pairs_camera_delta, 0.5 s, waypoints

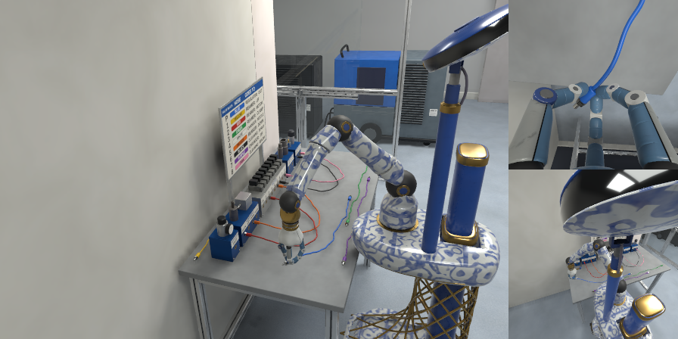R 138 337 1525, 6 90 44, 70 27 -66, 8, tips 0 -16 145, 8 8 144, -4 7 142. Base. Camera 1928, -7 -89 -45

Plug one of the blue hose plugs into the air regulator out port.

position x=-81 y=-25 z=+51 rotation rx=+1.5 ry=+18.6 rz=+9.9 grip=+2 thumb thumb_x=+0 thumb_y=+23 thumb_z=-14 index index_x=-23 index_y=-16 index_z=-19 middle middle_x=+16 middle_y=-15 middle_z=-15 | base forward=+0 left=+0 turn_left=+0.0
